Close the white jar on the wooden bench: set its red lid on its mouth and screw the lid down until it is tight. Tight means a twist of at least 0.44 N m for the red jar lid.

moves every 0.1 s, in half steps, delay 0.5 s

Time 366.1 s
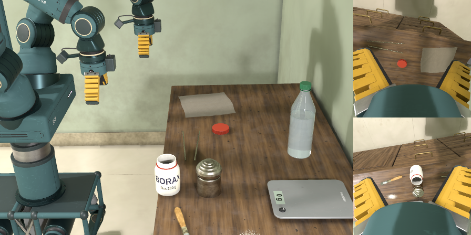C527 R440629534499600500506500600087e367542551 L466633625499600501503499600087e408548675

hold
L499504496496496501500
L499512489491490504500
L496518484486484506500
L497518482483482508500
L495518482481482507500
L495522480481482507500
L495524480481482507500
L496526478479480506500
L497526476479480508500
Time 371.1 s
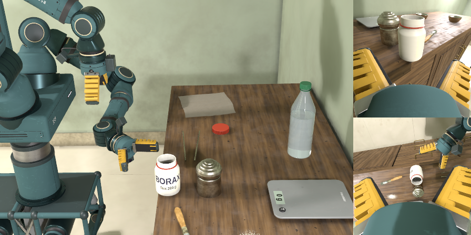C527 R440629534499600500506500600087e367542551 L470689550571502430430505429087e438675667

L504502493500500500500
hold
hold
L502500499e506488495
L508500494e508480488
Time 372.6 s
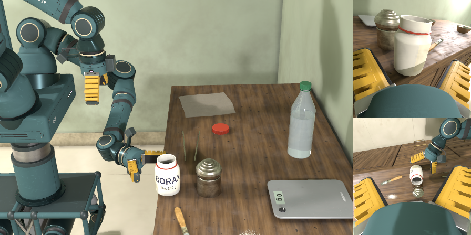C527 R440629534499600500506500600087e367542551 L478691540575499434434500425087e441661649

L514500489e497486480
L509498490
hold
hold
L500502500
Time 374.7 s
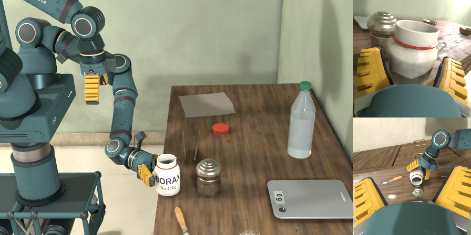C527 R440629534499600500506500600087e367542551 L486690534575499434434500425069e441653639

hold
hold
L500500500500500500494
hold
hold
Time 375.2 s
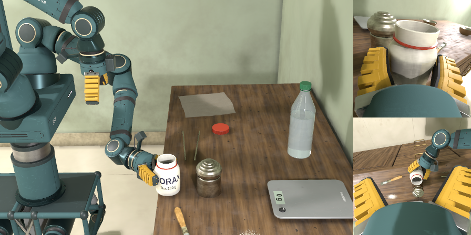C527 R440629534499600500506500600087e367542551 L486690534575499434434500425064e441653639

hold
L500500500500500500490
hold
hold
hold
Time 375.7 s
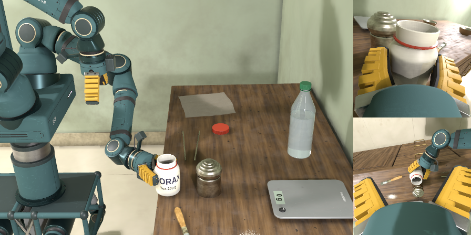C527 R440629534499600500506500600087e367542551 L486690534575499434434499425063e441653639

L500500500500500500490
hold
L501500498500500500490
L501500498500500500490e500494494
L500500500500500500490
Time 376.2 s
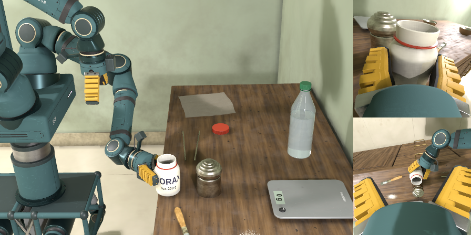C527 R440629534499600500506500600087e367542551 L485690534575499434434499425062e441653639

hold
hold
hold
hold
hold
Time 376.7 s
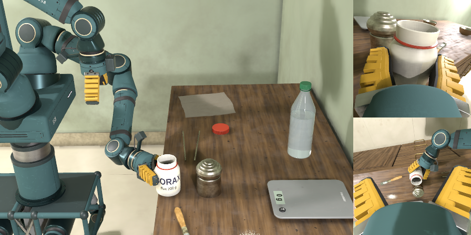C527 R440629534499600500506500600087e367543551 L486690533575499434434500425062e441652638

R510504507
R521508514501498498500
R531510522501496498500
R534508525501496498500
R541510531500496500500
R546512534501496498500
R553514539501496498500
R557514542499496498500
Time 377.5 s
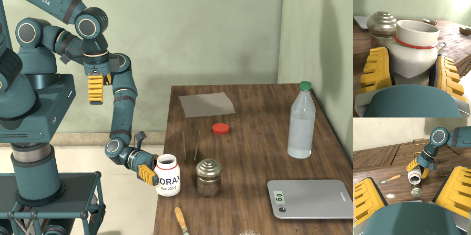C527 R443630536500600500504500600087e370543550 L485690534575499434434499425062e441652638

R559518542499496498500
R561522547501496498500
R561522547501496498500
R564524552501494498500
R565524555501496496500
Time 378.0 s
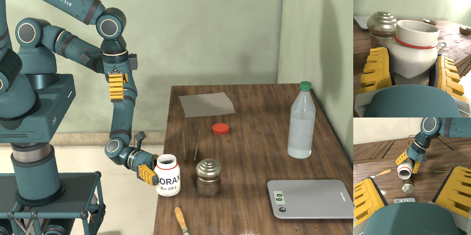C527 R456634546501600500501500600087e381546551 L485690534575499434434499425062e441652638

R569526558501496496500
R571530564499496498500
R570532568499494498500
R568532568501494496500
R568534568501496496500
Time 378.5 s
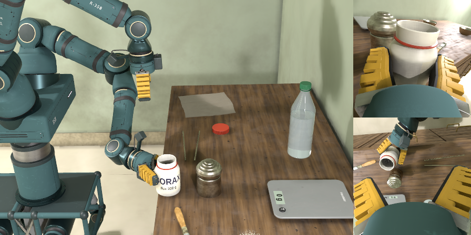C527 R473640559502600501497499600087e398551554 L485690534575499434434499425062e441652638

R567536570501496498500
R565540569501496498500
R558544565501496496500
R555548562499496496500
R554552564499494496500
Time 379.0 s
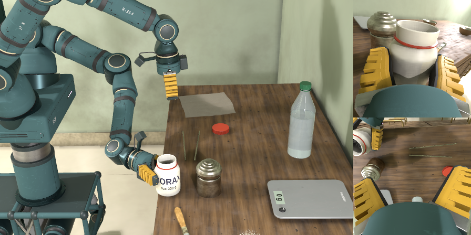C527 R494649578504600501492500600087e416561562 L485690534575499434434499425062e441652638

R551554561
R546556557501496498500
R543556552501496498500
R540558547501496496500
R540558543501496496500
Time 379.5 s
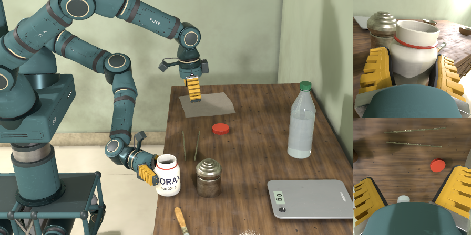C527 R508660594506600501488500599087e432575573 L485690534575499434434499425062e441652638

R535556537
R532554534501496498500
R531550530
R529546523
R525544520
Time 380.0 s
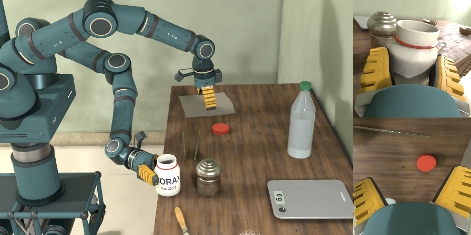C527 R519675608507600502485499599087e442592584 L485690534575499434434499425062e441652638

R520540516
R516534515
R511528512
R507516506
hold
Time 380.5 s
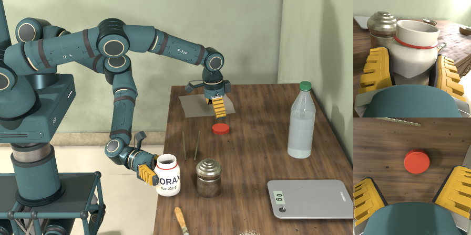C527 R527689615508600502483499599087e447611593 L485690534575499434434499425062e441652638

hold
R500504500
R500510500498500499494
R500514500
R501514498500500500490
